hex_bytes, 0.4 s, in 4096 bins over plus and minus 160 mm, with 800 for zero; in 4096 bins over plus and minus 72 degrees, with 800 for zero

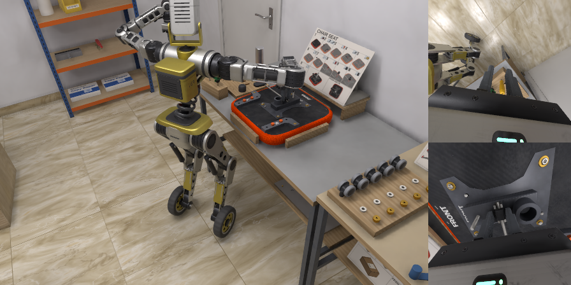R 317 1010 1628, 0 100 2, -88 1 -47, 26. L -304 794 1983, 0 100 0, 39 0 92, 26. Base. Camera 1127, -4 62 78, 100 7 0

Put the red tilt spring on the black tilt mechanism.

7F3803769800800800C2C800800800800800800C3E800800800
